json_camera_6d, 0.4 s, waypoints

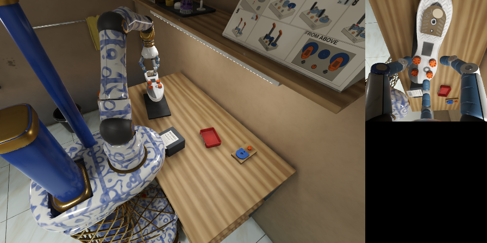R -181 -303 1040, 0 70 72, 100 3 -3, 65, tips 0 -41 147, 36 20 147, -35 20 146. Base. Camera 807, 1 -70 -72
{"arm": {"position": [-0.181, -0.303, 1.040], "rotation": [0.041, -0.716, 0.697, 0.999, 0.031, -0.027], "gripper": 0.065, "thumb": [0.000, -0.041, 0.147], "index": [0.036, 0.020, 0.147], "middle": [-0.035, 0.020, 0.146]}, "base": [0.000, 0.000, 0.000]}

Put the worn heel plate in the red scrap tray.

{"arm": {"position": [-0.208, -0.345, 1.128], "rotation": [0.235, -0.702, 0.672, 0.972, 0.173, -0.159], "gripper": 0.066, "thumb": [0.000, -0.040, 0.147], "index": [0.035, 0.020, 0.147], "middle": [-0.035, 0.021, 0.146]}, "base": [0.000, 0.000, 0.000]}
